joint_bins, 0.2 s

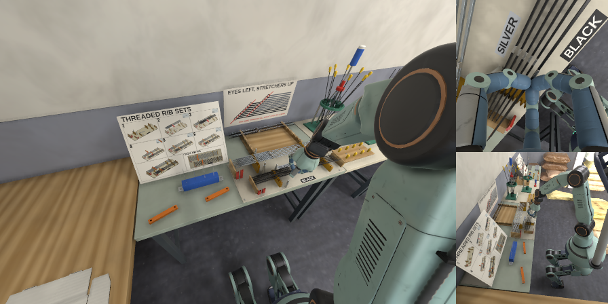R joints 34 7 118 25 36 127, 389 -217 55, 21 0 -98, -98 -1 -21, 1, tips 0 -11 132, 6 4 133, -7 4 132. Torso joints 66. Base. Head -18 45. Camera 86 185 586, 67 -22 -71, -31 -95 0

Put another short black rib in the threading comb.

130 135 129 139 127 117 0 128 128 128 128 128 128 128 128 128 128 128 128 128 128 128
